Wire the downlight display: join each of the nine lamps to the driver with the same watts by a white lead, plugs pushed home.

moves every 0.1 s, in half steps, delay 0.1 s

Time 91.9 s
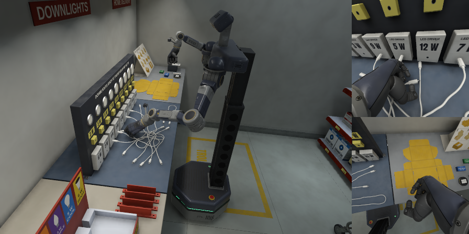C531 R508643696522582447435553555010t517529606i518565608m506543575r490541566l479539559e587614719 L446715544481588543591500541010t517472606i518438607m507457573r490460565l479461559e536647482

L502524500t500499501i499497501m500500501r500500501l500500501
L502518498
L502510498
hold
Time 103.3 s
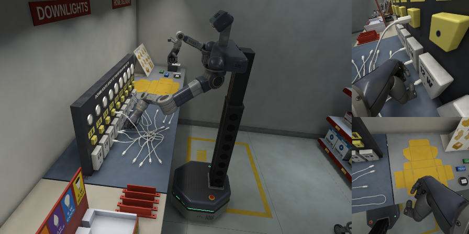C531 R508643696522582447435553555010t517529606i518565608m506543575r490541566l479539559e587614719 L435709550453588506514500599010t518471607i518435608m507456574r490460566l479461559e502642511

L502498498
hold
L500500498
L492506498
L484514500
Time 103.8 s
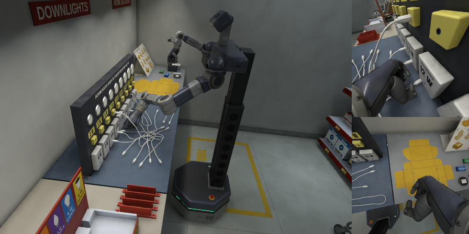C531 R508643696522582447435553555010t517529606i518565608m506543575r490541566l479539559e587614719 L435710550453588506514500599010t518471607i518435608m507456574r490460566l479461559e502642512

L478524500
L476532500
L482532498
L492528498
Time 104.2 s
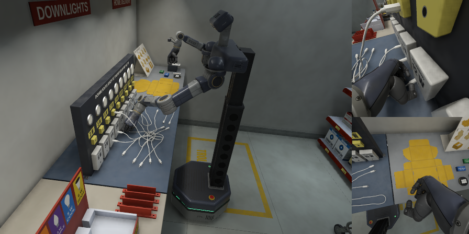C531 R508643696522582447435553555010t517529606i518565608m506543575r490541566l479539559e587614719 L430716550453588506514500599010t518471607i518435608m507456574r490460566l479461559e501645517

L500522498
L504516500e498502508
L502508498
L502502498500500498500
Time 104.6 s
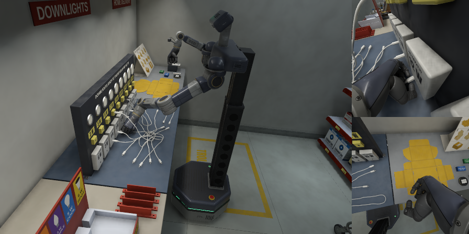C531 R508643696522582447435553555010t517529606i518565608m506543575r490541566l479539559e587614719 L429719550453588506514500599010t518471606i518435608m507456574r490460566l479461559e501646518

hold
hold
Lt499496500i500504500
Li500505500
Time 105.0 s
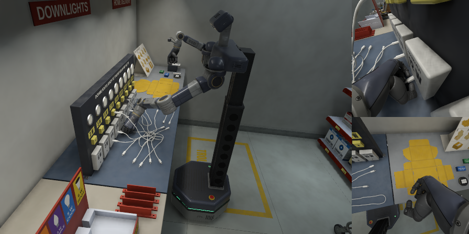C531 R508643696522582447435553555010t517529606i518565608m506543575r490541566l479539559e587614719 L430719550454588506514500599009t518470606i518435608m507456574r490460566l479461559e501646518

Lt500496500i501505500
Li501505500
Lt500498500i501505500
Lt500501500i500501500
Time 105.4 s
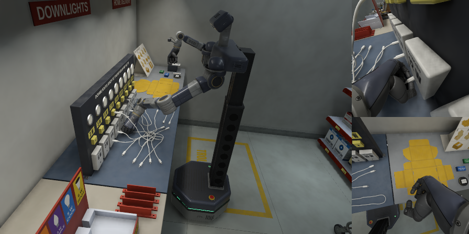C531 R508643696522582447435553555010t517529606i518565608m506543575r490541566l479539559e587614719 L430719550454588506514500599003t518467606i519441608m507456574r490460566l479461559e501646518

Lt500492496i501509495m500500499r500500499l500499499
Lt502482489i504517488m500500497r500500497l501499498
L504500498t503478486i505519486l501500497
L514496498t502484491i503515490m500500497r500500497l501499497
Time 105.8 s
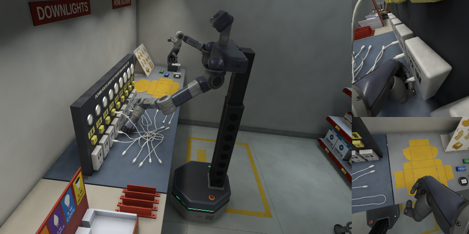C531 R508643696522582447435553555010t517529606i518565608m506543575r490541566l479539559e587614719 L430720550454589506514500599000t518465605i519443607m507456571r490460564l479461557e501646518

L530490496t502486493i503514492m500500497r500500497
L552476499t501489495i502512494m500500497r500500497l500500498
L566460499m500500497r500500497l500500498e527512460
L570442497502498500500t502488493i501514492m500500497l500500498
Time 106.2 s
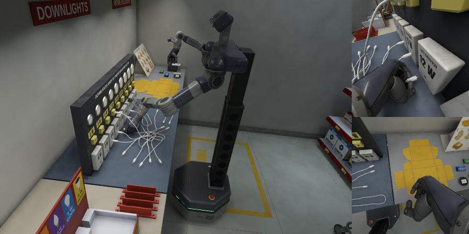C531 R508643696522582447435553555010t517529606i518565608m506543575r490541566l479539559e587614719 L440715550454588506514500599000t517464606i523443608m507456568r490460560l479460554e505647512

L568428495502496500500t504485491i499515490m500500497r500499497l500499498
L562420489504496500500t505482488i500517488m500500497l500499498
L556416483506496500500t505479486i503519486r500499498e517480456
L550414475506496500500t504477485i505521485m500499498r500499499l500499499e517474454
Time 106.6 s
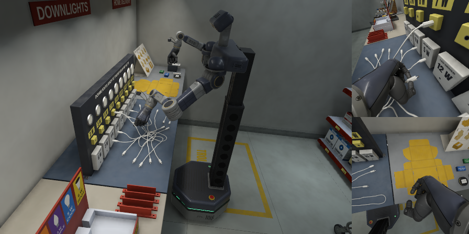C531 R508643696522582447435553555010t517529606i518565608m506543575r490541566l479539559e587614719 L453698548453588508511497599000t518464605i519444607m507456564r490459557l478459552e510645502

L545418467508496498500t504475483i506523482e521472452
L531428450512498496500r500499499
L517440434514498496500r500499499
L505454416518498496500e569478429
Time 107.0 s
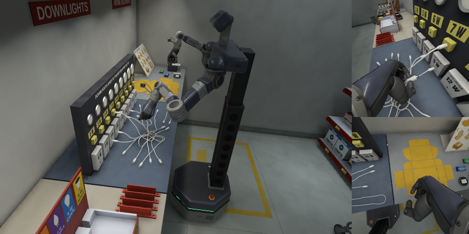C531 R508643696522582447435553555010t517529606i518565608m506543575r490541566l479539559e587614719 L460683539455588514509489599000t518464605i519443607m507455563r490458556l478458551e518640489

L494464406520500496500e581476429
L484472402520500498500e585484441
L476480402522500498500e577488457
L466486403522500498500e563492469
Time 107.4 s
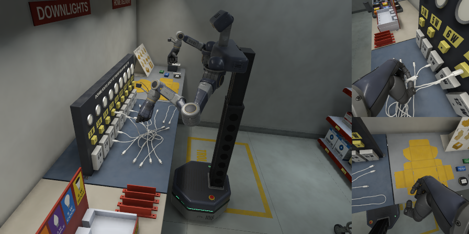C531 R508643696522582447435553555010t517529606i518565608m506543575r490541566l479539559e587614719 L457676518457586528508473596000t518464605i519443607m507455563r490458556l478458551e535636476

L460490405522500498500e544494481
L456494407522500498500e528496488
L454494407522500498500e512496494
L453496413520500498500e496494500
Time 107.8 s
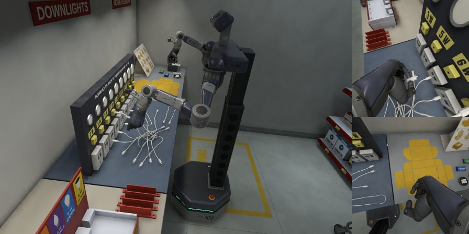C531 R508643696522582447435553555010t517529606i518565608m506543575r490541566l479539559e587615719 L447675499458580542508457590000t518464605i519443607m507455563r490458556l478458551e542635473

L451496425518500498500e482492504
L451498447514500500500t503478485i505522484r499499499e468490507
L455500469508500500500t504476483i506523482
L464502485t504477484i506522483
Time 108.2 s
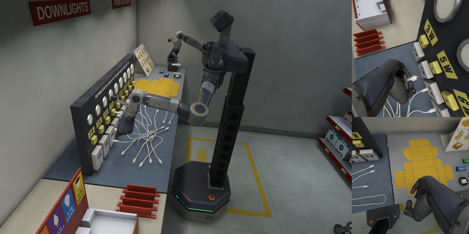C531 R508643695522582447435553555010t517529606i518565608m506543575r490541566l479539559e587614719 L436675487459576551508447584000t518464605i519443607m507455563r490457556l478458551e536633475

L476502498t503481488i504519487m500499498r500499499l500499499
L490500500t502485491i503516490r500499498l500499498
L500498500t502489494i503512493
Lr500499500l500501500
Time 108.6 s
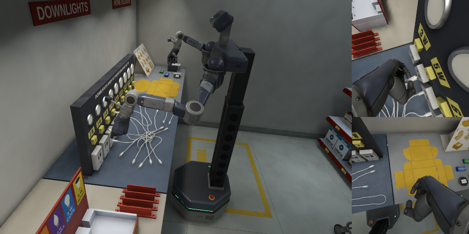C531 R508643696522582447435553555010t517529606i518565608m506543575r490541566l479539559e587614719 L432675487459576551508447584001t518464605i518443608m507454561r490456554l478457549e533632476

Lm500500501r500500501
hold
hold
hold
L492500500500506500500
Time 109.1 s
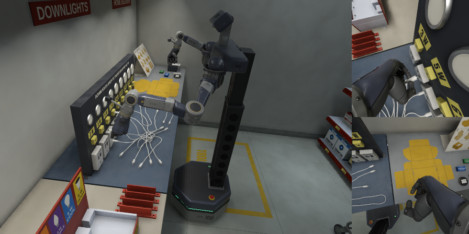C531 R508643696522582447435553555010t517529606i518565608m506543575r490541566l479539559e587614719 L432675487459576551507447585001t518465605i519444607m507454562r490457555l477458550e533632476

L482500500500512500500
L478498500500514498500
L478498500500514498500
L482498500
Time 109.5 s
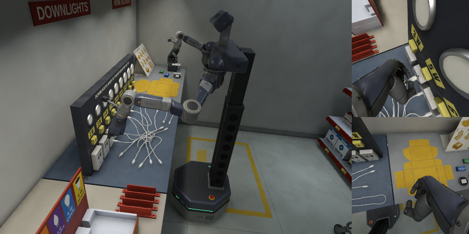C531 R508643696522582447435553555010t517529606i518565608m506543575r490541566l479539559e587614719 L428675487465576555515447583001t518465605i519444607m507454562r490457555l477458550e529631478

L488498500
L492498500
L494498500
hold
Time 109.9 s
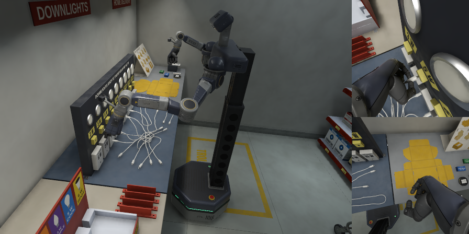C531 R508643696522582447435553555010t517529606i518565608m506543575r490541566l479539559e587614719 L425675487466576555516447583001t518465605i519444607m507454562r490457555l477458550e526631479

Lt502487494i503513492m500501501l501500501
Lt502484492i503515490r500500501
Lt503482490i504517488
Lt504478486i505521484
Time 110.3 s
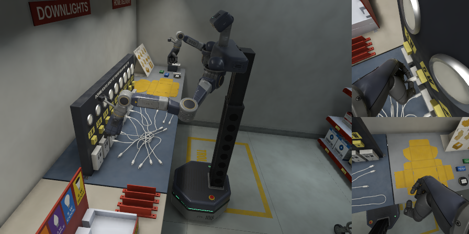C531 R508643696522582447435553555010t517529606i518565608m506543575r490541566l479539559e587614719 L425675487466576555516447583000t517465606i519443608m507455563r490457556l478458551e526631479

L500496502t504476484i505523482
L500492500t505475483i506523481
hold
L498494500
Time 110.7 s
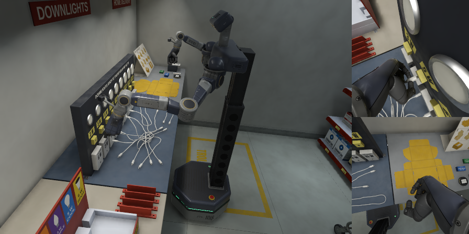C531 R508643696522582447435553555010t517529606i518565608m506543575r490541566l479539559e587614719 L425675487466576555515447583000t518464606i519443608m507455563r490457556l478458551e526630479

L496494500
L496496498
L496498500
L494498504
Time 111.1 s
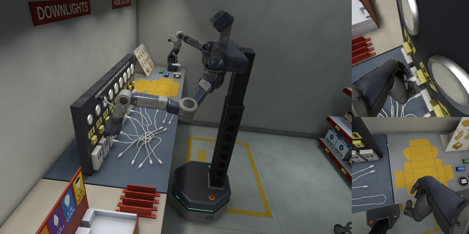C531 R508643696522582447435553555010t517529606i518565608m506543575r490541566l479539559e587614719 L425675487466576555515447583000t517464606i519443608m507455563r490457556l478458551e525630480

L494496506
L492494508
L490492508
L488490506
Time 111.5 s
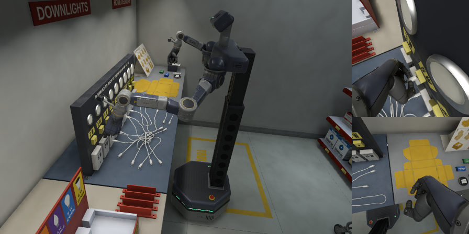C531 R508643695522582447435553555010t517529606i518565608m506543575r490541566l479539559e587614719 L424675487466577555515447584000t518464605i518443608m507455563r490457556l478458551e525630480

L484492508
L480492508
L480492512
L476490516t504476483i506524481
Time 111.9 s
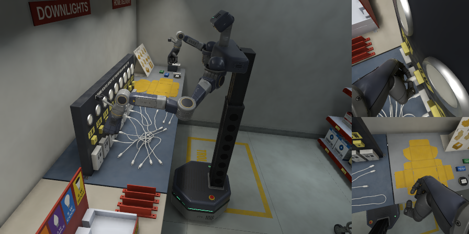C531 R508643695522582447435553555010t517529606i518565608m506543575r490541566l479539559e587614719 L423675487466577554514447584000t517464605i518443608m507455563r490457556l478458551e523630481

L476490516
L480488518
L484490514e492490502
L488492512e496490500
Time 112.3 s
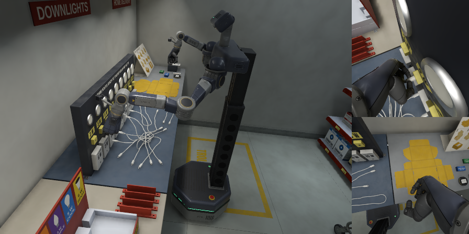C531 R508643695522582447435553555010t517529606i518565608m506543575r490541566l479539559e586614719 L423675487466577554513447584000t515463605i518442608m507455563r490457556l478458551e522629481

hold
hold
hold
L492496508t503487493i503515492
L498498502t499500500i500501500
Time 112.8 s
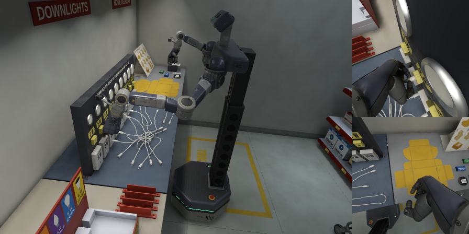C531 R508643695522582447435553555010t517529606i518565608m506543575r490541566l479539559e587614719 L423675487465576554514447584000t515463605i518442608m507455563r490457556l478458551e523629481

L498498502500504502500t500501500i500499500
Lt500502500i500498500
Lt501504501i500497499
L504498502t501508501i499493499m500501503r500501502l500501501
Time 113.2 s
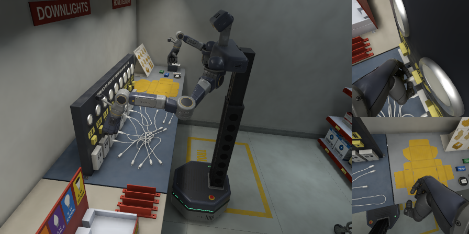C531 R508643696522582447435553555010t517529606i518565608m506543575r490541566l479539559e587614719 L422675488466576555516447583004t515466605i518439608m507455563r490457556l478458551e523629481

L508490498t500516501i498483499m500501506r500502506l501503503
L516480492500498498500t499518507i497478507m500500506r500501504l500501504
L540474483t499518514i498478517m500500506r500503504l500501503
L564474475t501516516i499488515m500500505r500501504l500499504
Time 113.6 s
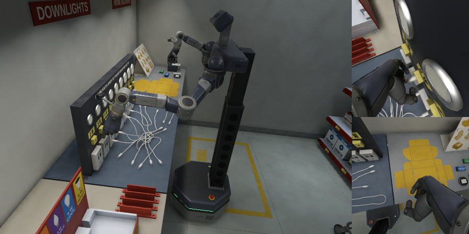C531 R508643696522582447435553555010t517529606i518565608m506543575r490541566l479539559e587614719 L426671486466576555515447583036t515486614i515414618m507456570r490459561l478460555e526628478

L586482481498504500500i501495507m500501504r500501505e573508465
L598492496496510500500i500499502r500500502e585510467
L602502510496516500500t500502501r500500502l500500501e590520475
L600510522494522500500t501501500r500500501e588522483
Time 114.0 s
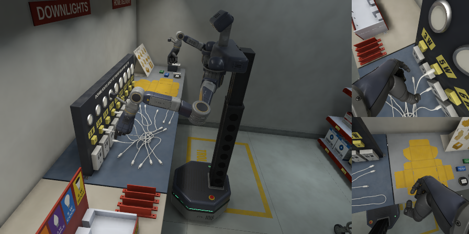C531 R508643695522582447435553555010t517529606i518565608m506543575r490541566l479539559e587614719 L446669484469578555520449584049t516497624i515408625m507457574r490460565l478460558e545631471

L592514530492526502500t499501500
L579516533492528502500l501501501
L557516539490532504500
L537518545490534504500
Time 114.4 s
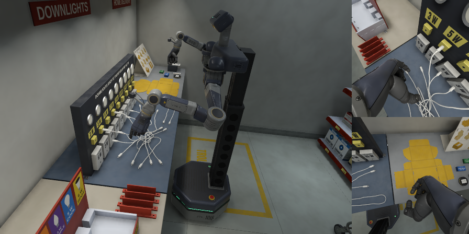C531 R508643696522582447435553555010t517529606i518565608m506543575r490541566l479539559e587614719 L463673491478581554538456581050t515497624i515408626m507457574r490460566l479461559e561637471

L523520548490534504500l500500501e518508502
L515520548490536506500e512506502
L511520550490536508500e510510504
L513520550492534508500
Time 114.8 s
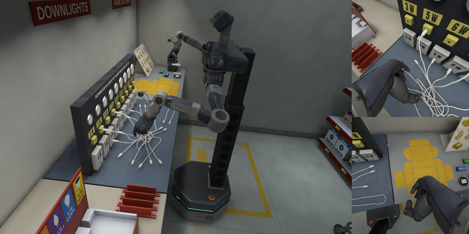C531 R508643696523582447435553555010t517529606i518565608m506543575r490541566l479539559e587614719 L467678502489585552561464571050t515498624i515408626m507457574r490460566l478461560e564639472

L513518550492534508500
L513518550492536510500
L513520550492536510500
L511520548494534510500e506510504
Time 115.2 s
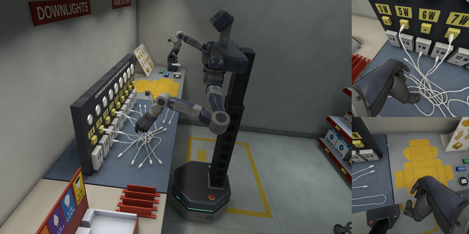C531 R508643696522582447435553555010t517529606i518565608m506543575r490541566l479539559e587614719 L470682513497587548580473554050t515498624i515408626m507457574r490460566l478461560e566643473

L511520550494534510500e506510504
L513518550494536512500e506510506
L513518550496536512500e506512506
L513520550496534512500e504512506
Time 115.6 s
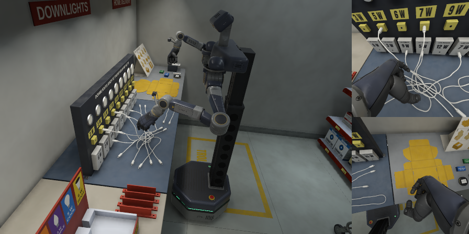C531 R508643696522582447435553555010t517529606i518565608m506543575r490541566l479539559e587614719 L472687524502589545593482532050t515498624i515408626m507457574r490460566l478461560e567645474

L513520550498534512500
L513520550498536512500
L511520548498536512500
L511518550500534514500
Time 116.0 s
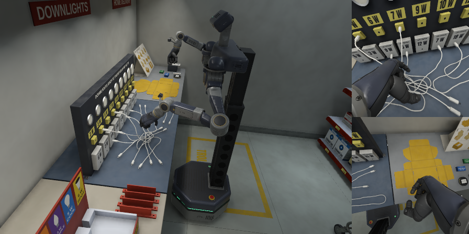C531 R508643696522582447435553555010t517529606i518565608m506543575r490541566l479539559e587614719 L475691535505591541599491506050t515498624i515408626m507457574r490460566l478461560e567647476

L513520550502534514500
L513520550502534512500
L513520550502534512500e480498498
L513518550502536512500e478498498
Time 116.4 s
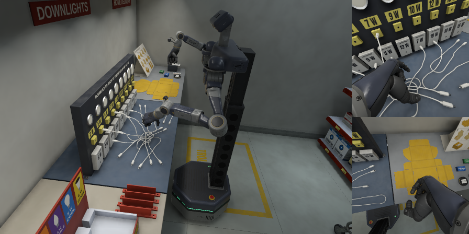C531 R508643696522582447435553555010t517529606i518565608m506543575r490541566l479539559e587614719 L478696546507591541598501480050t515498624i515408626m507457574r490460566l478461560e565648476

L513520548504536512500e478504504
L513520550504534512500
L517520550506534512500
L521520550506534512500
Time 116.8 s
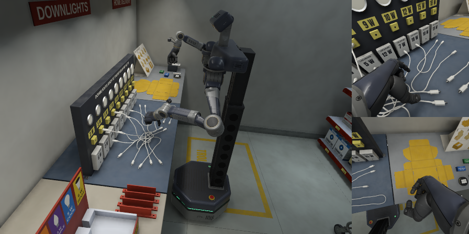C531 R508643696522582447435553555010t517529606i518565608m506543575r490541566l479539559e587614719 L481700557510591541589510455050t515498624i515408626m507457574r490460566l478461560e560650477

L523518544506532512500
L523516542506530510500
L518514530504524506500
L514508520504516504500
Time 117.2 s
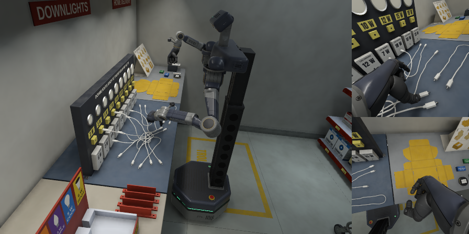C531 R508643696522582447435553555010t517529606i518565608m506543575r490541566l479539559e587614719 L485704566513590542576518437050t515498624i515408626m507457574r490460566l478461560e558654480

hold
hold
hold
hold
L510508508
